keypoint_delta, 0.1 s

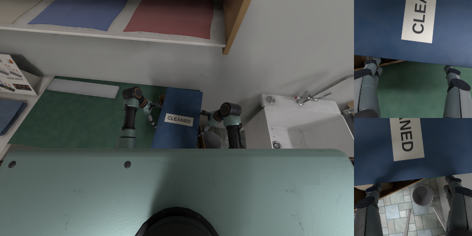R 156 700 272, -39 92 7, 25 3 97, 126, tips 0 -76 145, 12 74 146, -12 74 147. L -129 700 326, 39 92 -8, -13 -3 -99, 126, tips 0 76 145, 12 -74 146, -12 -74 146. Base. Head 0 66. Camera 819, 0 91 41, 100 0 0

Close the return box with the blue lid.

R497493500496500503500500502t500501501i500499500m500500500 L503493499505500501500500501t500499501i500501500m500501500 B500500500
